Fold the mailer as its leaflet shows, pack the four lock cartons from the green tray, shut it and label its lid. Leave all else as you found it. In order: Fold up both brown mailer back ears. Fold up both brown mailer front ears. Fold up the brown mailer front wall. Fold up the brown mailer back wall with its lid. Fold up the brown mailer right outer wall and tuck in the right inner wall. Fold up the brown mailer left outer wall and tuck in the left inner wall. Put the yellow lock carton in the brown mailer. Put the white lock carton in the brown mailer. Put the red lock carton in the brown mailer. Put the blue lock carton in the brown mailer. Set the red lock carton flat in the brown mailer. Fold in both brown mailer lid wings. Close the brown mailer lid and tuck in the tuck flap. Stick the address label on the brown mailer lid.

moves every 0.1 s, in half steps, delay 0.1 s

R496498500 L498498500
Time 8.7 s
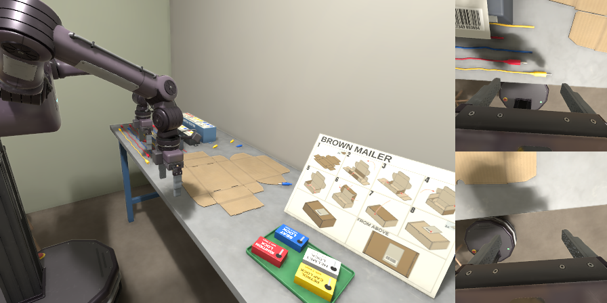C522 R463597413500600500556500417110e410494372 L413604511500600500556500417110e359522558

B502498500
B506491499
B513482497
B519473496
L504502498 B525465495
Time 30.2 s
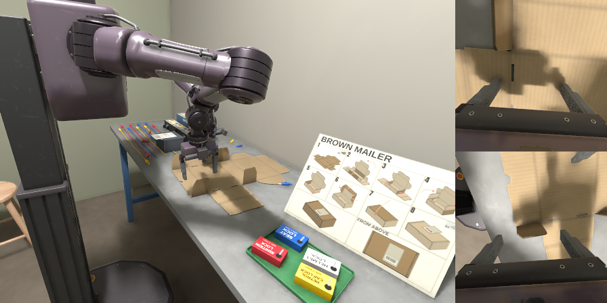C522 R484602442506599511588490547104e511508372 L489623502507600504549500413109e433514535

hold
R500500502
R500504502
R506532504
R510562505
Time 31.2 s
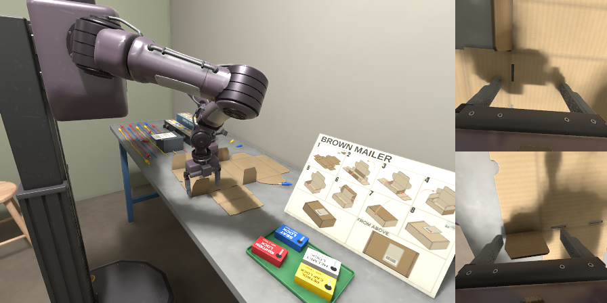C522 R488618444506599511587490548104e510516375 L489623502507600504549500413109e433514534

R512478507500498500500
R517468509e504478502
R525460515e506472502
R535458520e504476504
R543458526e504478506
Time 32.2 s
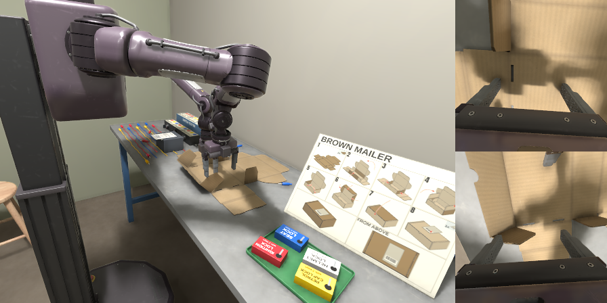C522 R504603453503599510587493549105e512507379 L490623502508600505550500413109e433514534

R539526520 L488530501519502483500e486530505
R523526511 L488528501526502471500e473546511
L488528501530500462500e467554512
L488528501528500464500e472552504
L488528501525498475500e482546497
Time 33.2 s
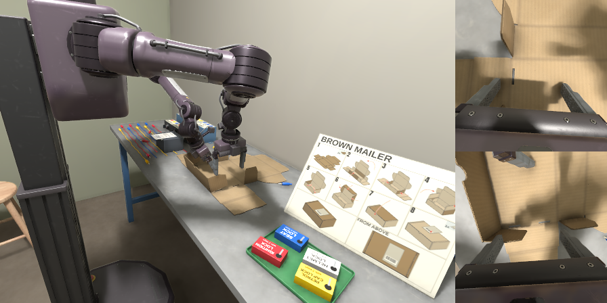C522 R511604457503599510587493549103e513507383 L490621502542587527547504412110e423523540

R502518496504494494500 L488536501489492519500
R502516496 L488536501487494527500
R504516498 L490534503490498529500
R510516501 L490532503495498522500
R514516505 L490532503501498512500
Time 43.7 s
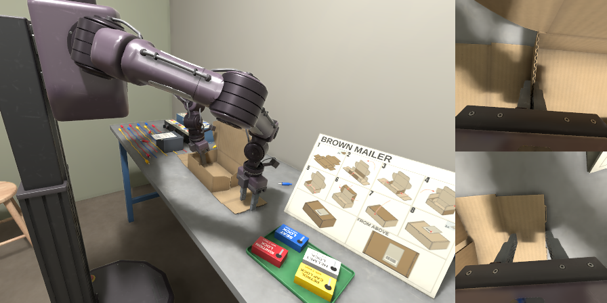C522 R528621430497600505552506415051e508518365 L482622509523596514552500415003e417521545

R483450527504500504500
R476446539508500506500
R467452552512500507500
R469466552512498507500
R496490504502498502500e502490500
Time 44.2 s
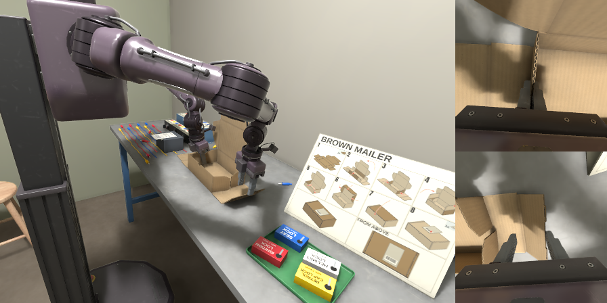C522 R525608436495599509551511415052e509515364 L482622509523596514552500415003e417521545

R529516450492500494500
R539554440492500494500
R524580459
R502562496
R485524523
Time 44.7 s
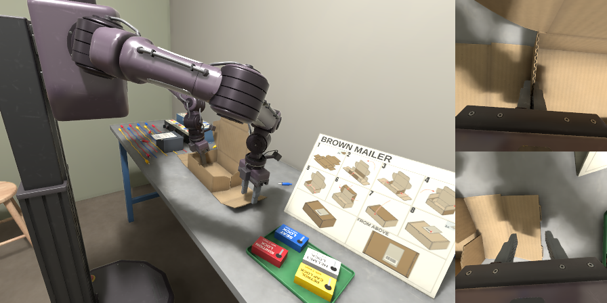C522 R529617429496600506552507415050e508516363 L482622509523596514552500415003e417521545

R480490533
R480470533500500500460
R476466539504500502460 L498520500
R474472541508500506460
R482486529506500504460
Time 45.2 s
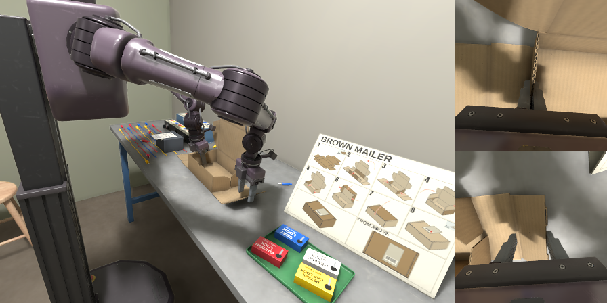C522 R525615435497600506552507415051e509517366 L482622509523596514552500415003e417521545

R493496512502498502460
R496500504500500502469
hold
hold
R500500498500500500500
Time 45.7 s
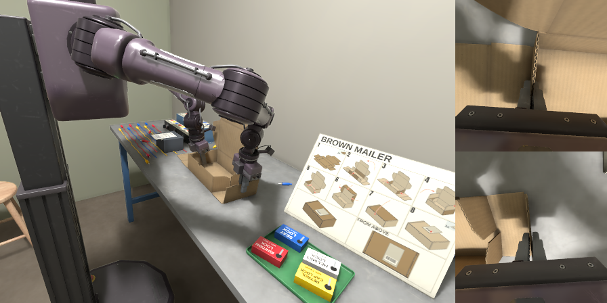C522 R523613439494599509552511415003e509517367 L482622509523596514552500415003e417521545

hold
hold
hold
hold
R496482502496500496500e507484512
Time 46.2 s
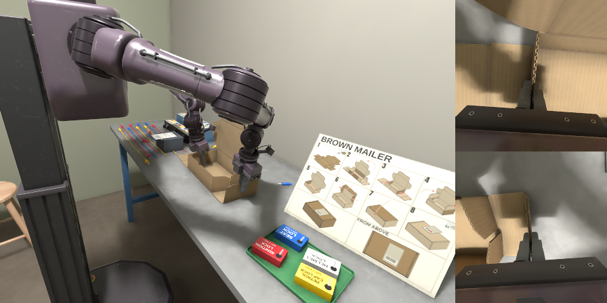C522 R523613439494599510552511415002e509517367 L482622509523596514552500415003e417521544

R492462506492500494500e509478518
R487446519485500491500
R480440531483500489500e515472555 L496520504502498504500
R472442546481500489500e516456581
R467450556481498487500e512444606 L496522504
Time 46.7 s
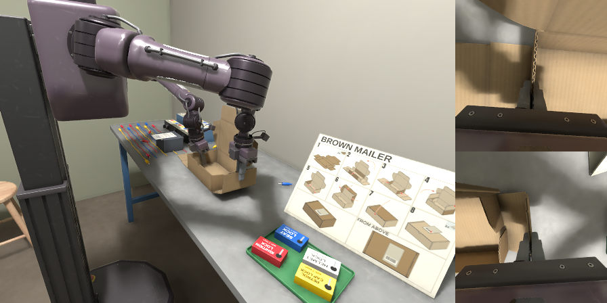C522 R520602443502600497551496414002e511512374 L482622508524596512551498414003e416521545

R463464560479498487500e501448622
R465474558479498485500e487452627 Le504506496
R471486550479498487500e476462617
R476496537483500489528e473472594
R482500531e481480555
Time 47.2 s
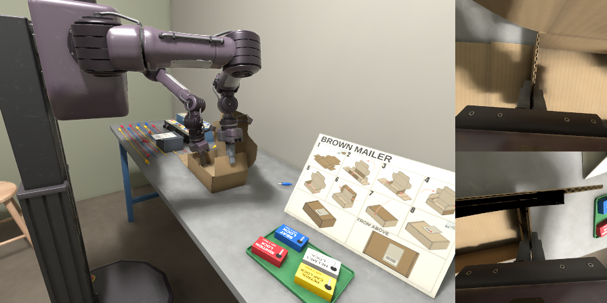C522 R511594457514596476550472418002e510498406 L482622508522597513552500415003e418521544

R484506529506498502534e489490525
R480514533519498509500e500492498
R474520541525500515511e505496486
R474524539529500518500e512508469
R480528531531500518494
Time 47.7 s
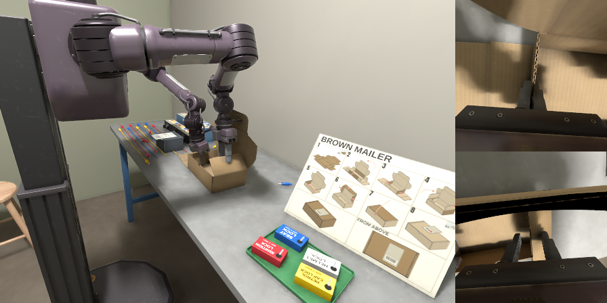C522 R506598467508599487551485415036e508495412 L482623508522597513552500415003e417521544

R487530519529500516500
R494530508525500515489
R500530502523500509500
R502532502518500501480
R508536498510500491500
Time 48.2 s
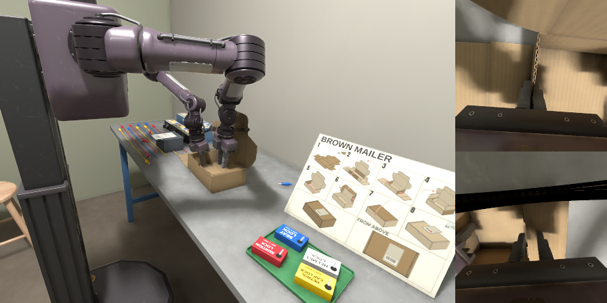C522 R504606470496599511551512415013e512501398 L482623508522597513552500415003e417521544

R512538493503502484500
R517540489497502474500e495534514
R517542487490502466500e492534530
R514540495488500469500e486538543
R508536504493500474500e484542539
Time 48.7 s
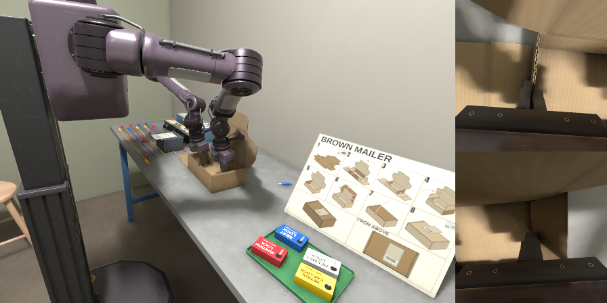C522 R507616468518598509552498415000e511508399 L482623508522597513552500415003e417521544

R510528495497500480500e492536508
R513520483499498486500e497532486
R511520485e497524488
R506524494500500498528
R506518492
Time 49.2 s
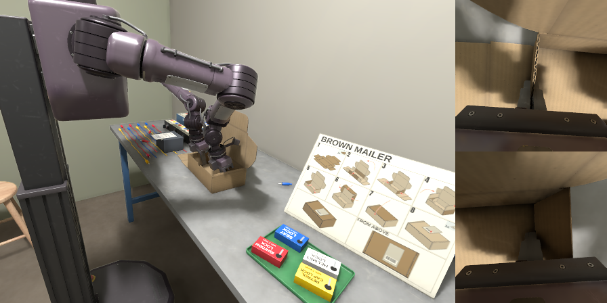C522 R510622467530595507552490415000e509517402 L482623508522597513552500415003e418521544

R509518485498500502527
R513518479
R517518475500500498525
R515520479507500488500
R515522485513500479500e500520470
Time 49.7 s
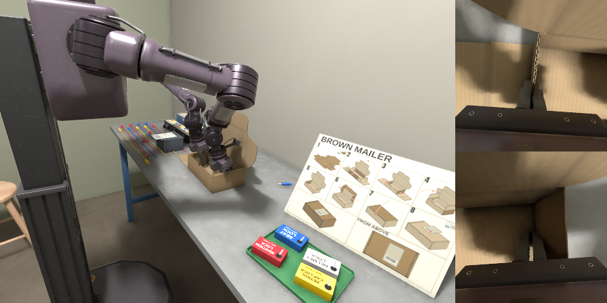C522 R510622466531594510552492415008e510517399 L482623508522597513552500415003e418521544

R512524491517498477500e496532464
R510528493521498477500e496532460
R507530490515500483500e496524472
R505530488
hold
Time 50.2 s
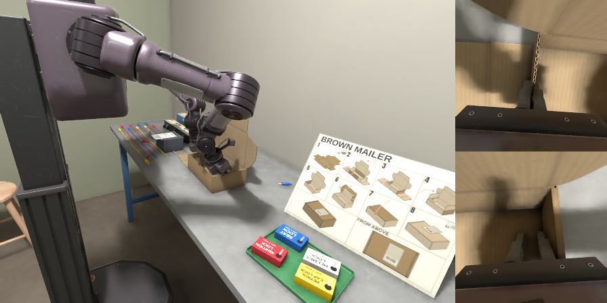C522 R512622466544588520552493415024e510521392 L482623508522597513552500415003e418521544

hold
R503530488504502504500 L498510500502500500533
R501530488499502514500 L496504500
R501530488495500520500 L498498498
R499528488493498524500 L496486496500500500536
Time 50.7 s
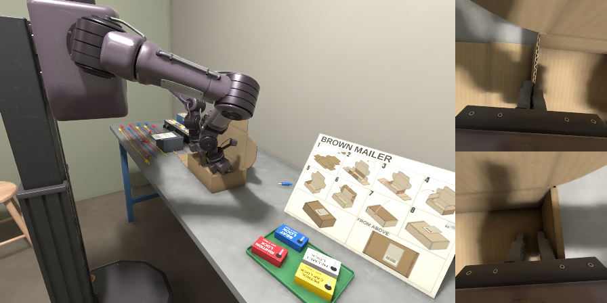C522 R511622466538591518551495414023e509522391 L482623508522597513552500415006e418522544

R499526488491498527500 L494446492
R497526488489498527500 L485408491500500500519
R495524488487498527500 L478400501
R495524488487498525500 L471416518502500500503e469452526
R495522488493500516500 L459452550
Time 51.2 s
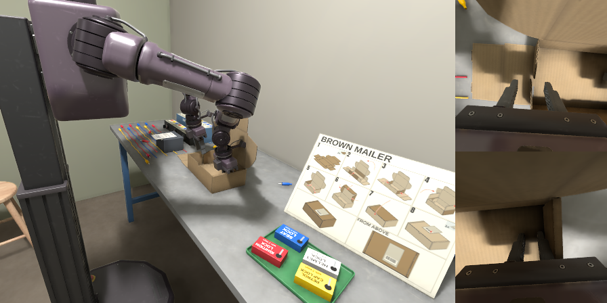C522 R512623466517598510552499414021e510521393 L478604509522597513552500415050e414515548

L448490579498500504500
R493520488498498504500 L451524587491500511500
L458548582483502517500
L466568572477502523500
L473572560475502523500
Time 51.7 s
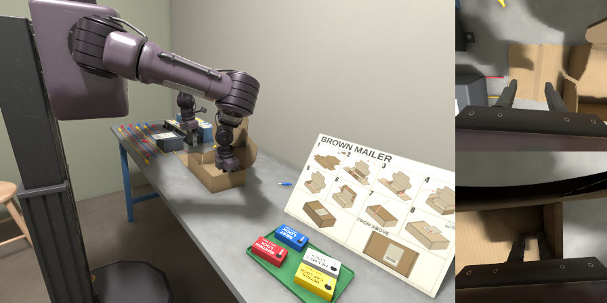C522 R512623466514599508552500414022e509521394 L465608530513599504552497414050e395511555

L486546533485500515500
hold
L500500498500500500500
L500498498
hold
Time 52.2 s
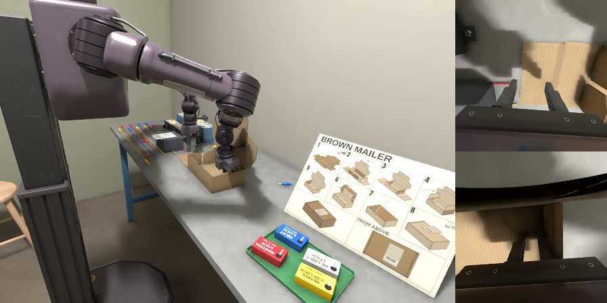C522 R512623466513599508552500414022e509521394 L463616536504600494552493415050e395514554

hold
hold
L502498496
L504498494
hold
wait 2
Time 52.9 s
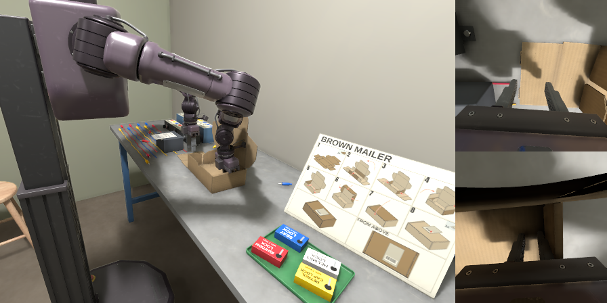C522 R512623466514599508552500414022e509521394 L463616536504600494552493415050e396514554

L500520500e512502497
L500540502
L502538498
L502526494
L505512490
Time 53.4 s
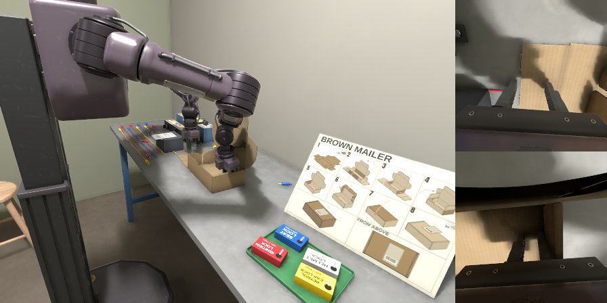C522 R512623466514599508552500414022e509521394 L463623536504600494552493415050e398516554

L507502486
L509502483500502500500
L507502486
L507498488
L505494490
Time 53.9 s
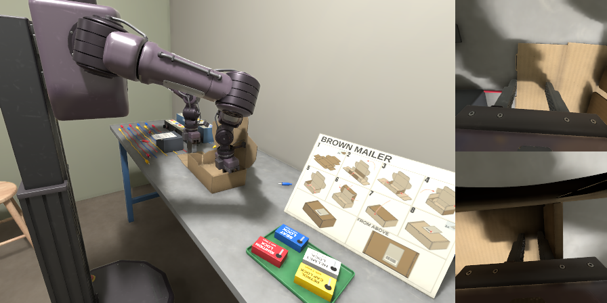C522 R512623466514599508552500414022e509521394 L464623535503600496551495414051e400517553

L505484490
L505474490
L507466486
L511456479
L518448471494500496500
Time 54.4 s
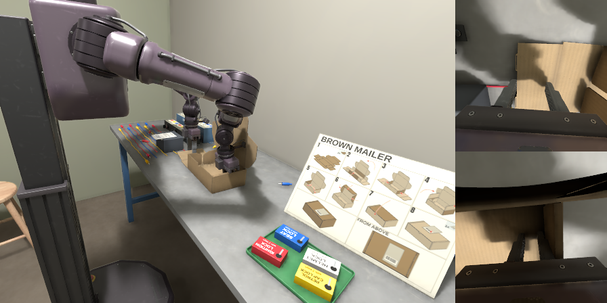C522 R512623466514599507552499415022e509521394 L464618534503600495551495414051e399515553

L526446459490500495500
L533454448490500493500
L531466448490502493500e510488499
L502488496498502498500
L469516552508500506500
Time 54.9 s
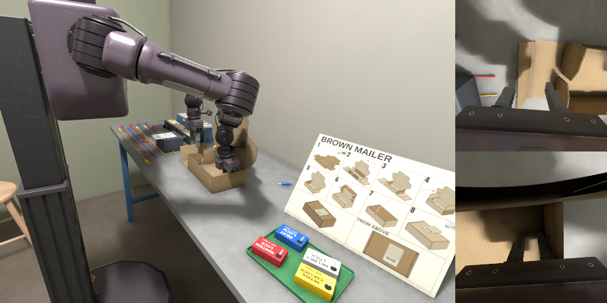C522 R511623466513599508552500415022e509521394 L470606525506599490551488415050e400511554

L461554562508500506500
R495520490 L476578539
L498560504
L515522475
L520488465
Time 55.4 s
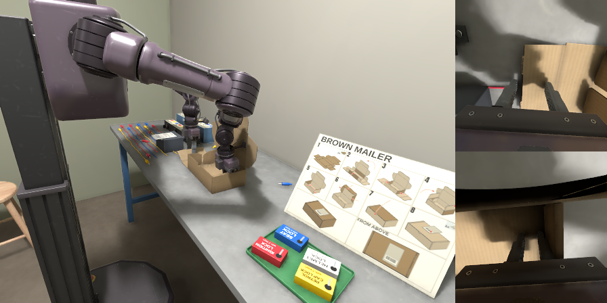C522 R511623466513599508552500415022e509521394 L464620535503600494551493414050e398515554

L518472465500500500460
L522466459496500496460e518490497
L526470455492502494460e510490499
L518484469494502496460
L507496486496500498462
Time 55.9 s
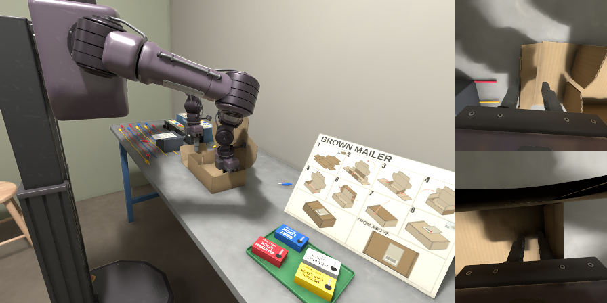C522 R512623466513599508552500415022e509521394 L469613527505600492551491415031e401514553

hold
hold
hold
hold
hold
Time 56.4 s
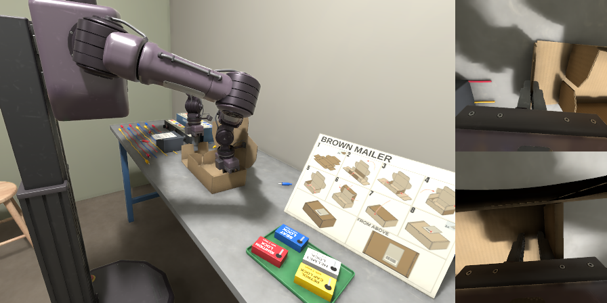C522 R512623466513599508552500415022e509521394 L470613525506599490551489415002e401514553

hold
L500482496506500504500
L501464488512500507500
L509450477517500511500
L516444467519500513500e569466478
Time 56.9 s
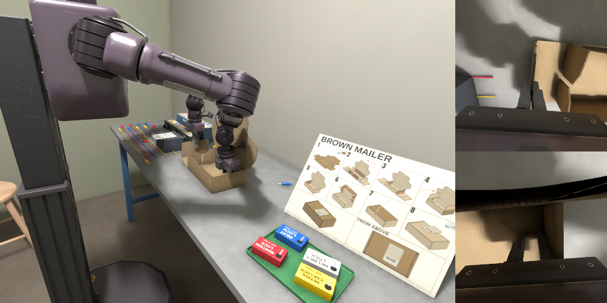C522 R511623466513599508552500415022e509521394 L470608524503600496552495415002e404513553

L524444457521500513500e590448465
L527452448523502515500e607444446
L531464442525502515500e610448430
L533474442523502515500e604452416
L527486450521502513500e587462413
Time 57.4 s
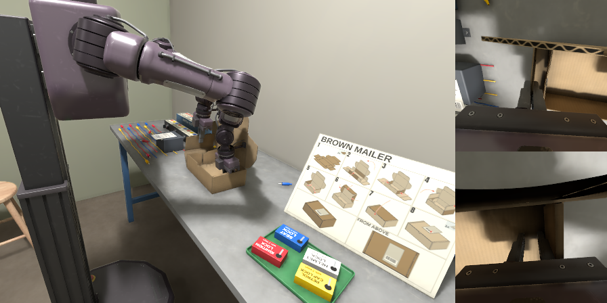C522 R511623466513599508552500415023e509521394 L477596511489598517552520417002e428500541

L522494463519502509528e566476422
L518498469508502504500e539486448
L518504469496502496534e513490481
L522512463483502489500e498494502
L526520457475502483519e489494515
